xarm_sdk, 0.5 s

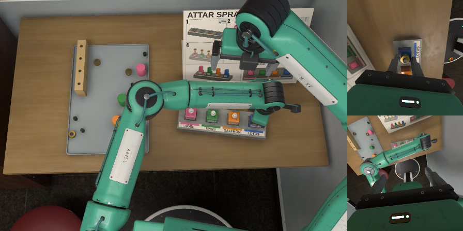R 490 -48 562, 0 1 -100, 0 -100 -1, 110. L 544 -177 81, 1 0 -100, -97 25 0, 35. Base. Camera 101 60 1344, 32 3 -95, 11 -99 0
right.set_servo_cartesian([489.8, -47.8, 561.6, -179.6, -0.2, -0.1])
right.set_gripper_position(850)
left.set_servo_cartesian([543.7, -177.0, 81.1, -179.7, 0.1, -104.7])
left.set_gripper_position(268)
base.move(0.0, 0.0, 0.0)

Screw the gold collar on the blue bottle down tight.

right.set_servo_cartesian([489.7, -47.6, 561.5, -179.6, -0.2, 0.0])
left.set_servo_cartesian([544.0, -176.9, 81.0, -179.7, 0.0, -36.0])
